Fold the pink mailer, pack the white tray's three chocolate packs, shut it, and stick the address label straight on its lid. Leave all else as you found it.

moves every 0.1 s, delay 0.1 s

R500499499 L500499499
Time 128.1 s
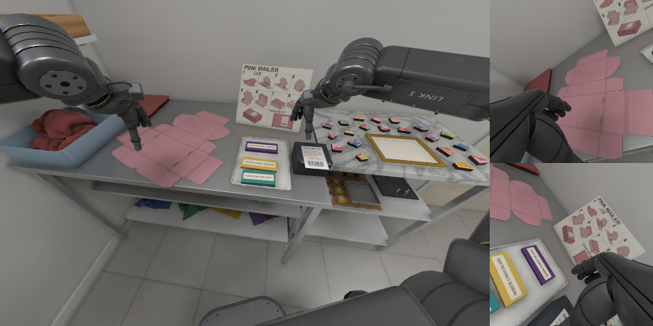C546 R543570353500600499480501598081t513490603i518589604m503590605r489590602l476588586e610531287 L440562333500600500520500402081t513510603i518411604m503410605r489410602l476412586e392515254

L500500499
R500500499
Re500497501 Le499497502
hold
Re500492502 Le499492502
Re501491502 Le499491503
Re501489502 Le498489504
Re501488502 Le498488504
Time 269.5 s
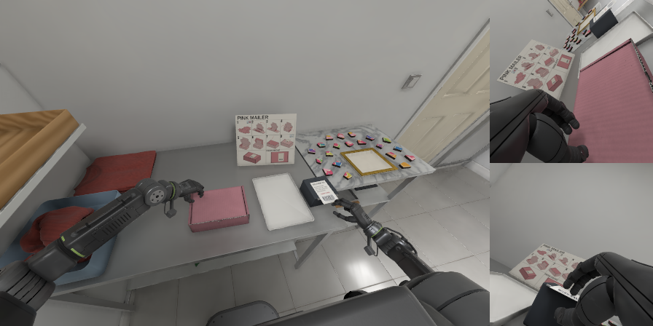C546 R595655335442556559485421560025t513521604i520558605m505558605r492533555l482533550e608609238 L453646343504599517426514435020t513479604i518447605m503446605r489443603l477441592e394598259

L499499498500500500500t500496500i500505500m500505500r500506500l500505500
Lt500496500i500505500m500505500r500506500l500505500
L500500499t500496500i500506500m500505500r500506500l500505500
Lt500496500i500506500m500505500r500506500l500505500
Lt500495500i500505500m500505500r500506500l500505500
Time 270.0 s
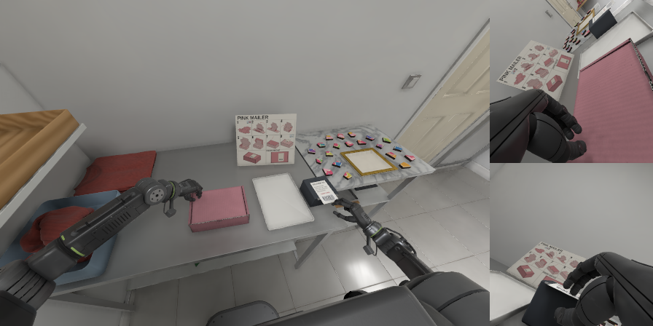C546 R595656335443556559486422560025t513521604i520558605m505558605r492533555l482533550e608609238 L453646343504599517426514435006t513473604i518455606m503453605r489452603l477449592e394598259

Lt500495500m500505500r500506499l500505500
R499499501 Lt500495500l500505500
R498499507 Lt500495500l500505500
R497499514 Lt500495500l500503500
R496499517 Lt500498499i500502499
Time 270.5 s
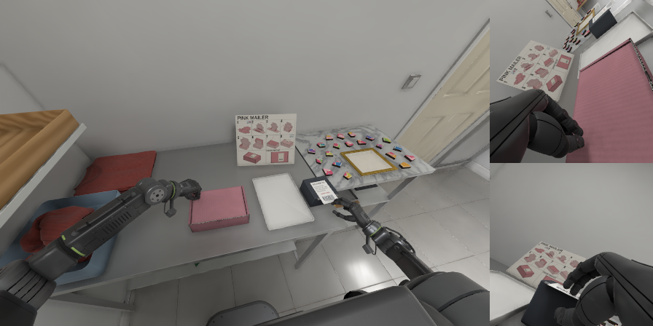C546 R595656337443556560486422560025t513521604i520558605m505558605r492533555l482533550e608609240 L453646343504599517426514435000t513467605i518457606m503458605r489458602l477456592e394598259

R495499517 Lt500493497i500505498m500502499
R495499515
R496498513 Lt501495498i500501499m500501499
R497499508 Lt501495499
hold
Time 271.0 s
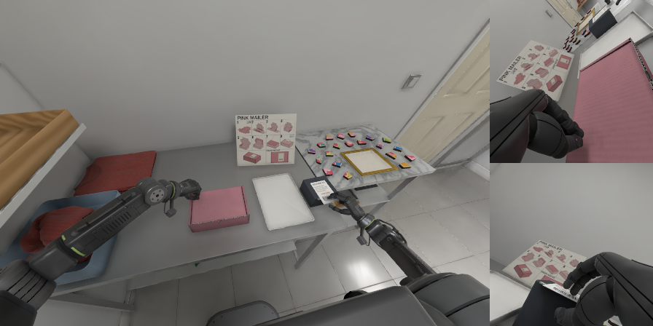C546 R593656344443556559486422560025t513521604i520558605m505558605r492533555l482533550e607611245 L453646343504599517426514435000t512467604i518460605m503459605r489458602l477456592e394598259

hold
Rt500504500i500497500m500496500 Lt501495498
Rt500505500i500496500m500495500 Lt501496498
Rt500505500m500495500
Rt500504500i500496500m500500499
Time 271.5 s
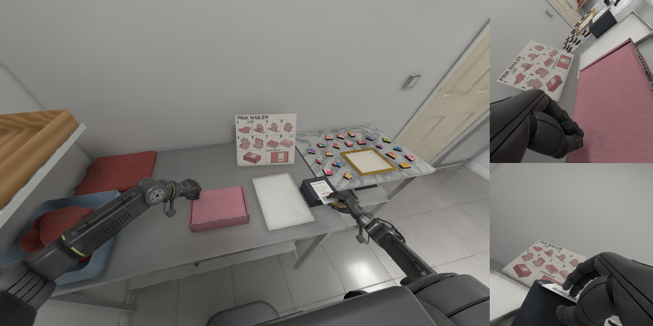C546 R593655344443556560486422560017t513525604i520555605m505555606r492533555l482533550e607611246 L453646343504599517426514435000t512467604i518460605m503459604r489458602l477456592e394598259

Rt500504500i500496500m500501500 Lt501495499
Rt500504500i500496500
Rt500504500i500496500 Li500499500
Rt500504500i500496500 L499499499
Rt500504500i500496500
